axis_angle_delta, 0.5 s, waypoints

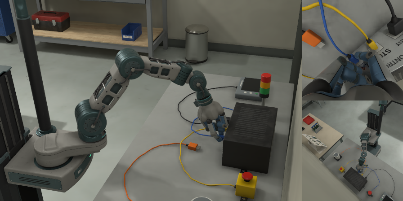R 691 273 909, 39 -3 -92, 92 -5 39, 0, tips 0 22 128, 21 0 159, 0 -18 95, -21 0 159. Base. Camera 823 -1148 1902, -25 83 -50, 96 26 -4

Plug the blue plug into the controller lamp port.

position: -0.8 0.1 -0.3; rotation: 0.13 -0.70 -0.70 0.7; thumb: 0.0 0.6 -0.7; index: 0.2 0.0 0.0; middle: 0.0 -0.5 -0.1; ring: -0.1 0.0 -0.1
base: 0.0 0.0 0.0
